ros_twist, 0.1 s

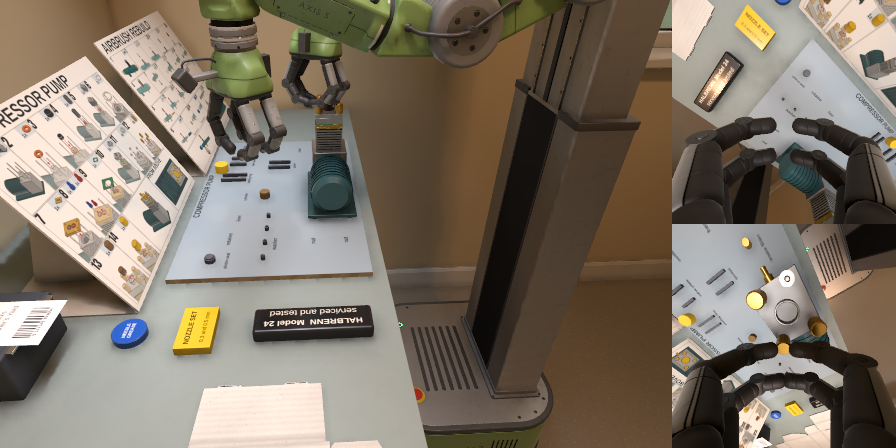R 390 12 999, 6 10 -99, -87 49 0, 10, tips 18 -13 131, 18 13 131, -18 6 130, -18 -6 129. L 490 238 1007, 0 0 -100, 65 -76 0, 15, tips 19 15 131, 18 -16 131, -18 -15 130, -18 15 130. Base. Camera 390 846 1278, -4 -83 -55, -100 5 0

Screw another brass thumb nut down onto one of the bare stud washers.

right_twist: {linear: {x: 0.023, y: -0.030, z: -0.001}, angular: {x: 0.00, y: 0.00, z: -2.10}}
right_gripper: {position: 0.000}
right_thumb: {thumb_x: 0.000, thumb_y: 0.000, thumb_z: 0.000}
right_index: {index_x: 0.000, index_y: 0.000, index_z: 0.000}
right_middle: {middle_x: 0.000, middle_y: 0.000, middle_z: 0.000}
right_ring: {ring_x: 0.000, ring_y: 0.000, ring_z: 0.000}
left_twist: {linear: {x: 0.000, y: 0.000, z: 0.000}, angular: {x: 0.00, y: 0.00, z: 0.00}}
left_gripper: {position: 0.015}
left_thumb: {thumb_x: 0.000, thumb_y: 0.000, thumb_z: 0.000}
left_index: {index_x: 0.000, index_y: 0.000, index_z: 0.000}
left_middle: {middle_x: 0.000, middle_y: 0.000, middle_z: 0.000}
left_ring: {ring_x: 0.000, ring_y: 0.000, ring_z: 0.000}
cmd_vel: {linear: {x: 0.000, y: 0.000}, angular: {z: 0.00}}
